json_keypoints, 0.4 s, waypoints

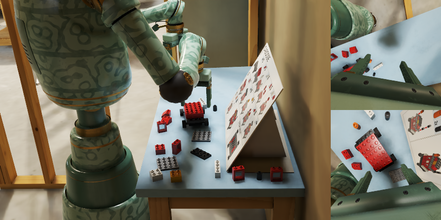R 348 -113 833, 1 1 -100, 75 -66 0, 83. L 403 150 906, 0 0 -100, 87 49 0, 83. Base. Camera -234 -1321 1440, 33 85 -42, 92 -39 -8
{"right": {"points": [346.8, -114.3, 953.0, 309.6, -79.6, 832.8, 386.9, -147.1, 833.2]}, "left": {"points": [402.9, 150.0, 1025.7, 447.7, 175.2, 905.7, 358.0, 125.3, 905.7]}, "base": [0.0, 0.0, 0.000]}

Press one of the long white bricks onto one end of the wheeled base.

{"right": {"points": [316.1, -221.9, 951.2, 298.9, -173.3, 831.4, 333.6, -269.9, 831.1]}, "left": {"points": [420.1, 93.9, 994.5, 452.0, 135.1, 874.8, 389.3, 53.9, 874.1]}}
